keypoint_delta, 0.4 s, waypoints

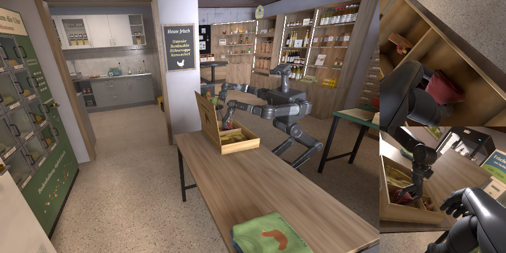R 318 540 1755, -16 85 -50, -26 -53 -81, 62, tips 15 8 124, 21 85 125, 4 85 125, -12 86 121, -28 88 109. L 321 703 1486, 37 93 4, 92 -37 10, 12, tips 16 -32 124, 21 -58 125, 4 -60 125, -12 -55 122, -28 -56 109. Base. Camera 1543, -2 42 91, 100 6 0

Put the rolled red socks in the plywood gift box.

R500500500499498496501502504t500499500i500499500m500500500r500500500l500500500 L490503497501497502523490504t500497499i500502499m500501500r500500500l500500500 B500500500
